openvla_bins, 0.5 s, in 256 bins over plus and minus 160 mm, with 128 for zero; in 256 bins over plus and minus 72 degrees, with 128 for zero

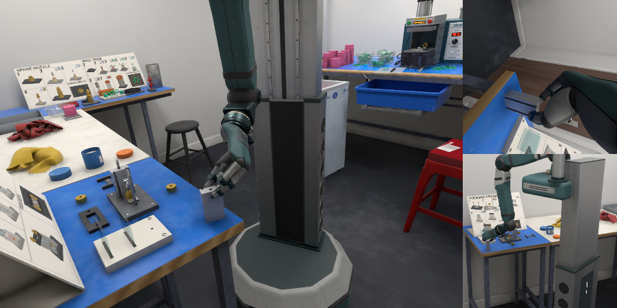R -39 71 596, -62 78 -3, 44 31 -84, 8, tips 15 31 124, 15 63 125, 7 44 68. Base. Camera 1164, -10 -91 -39

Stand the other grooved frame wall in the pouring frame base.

128 128 128 124 123 133 17 129 125 129 128 130 129 128 128 128 128 128 128
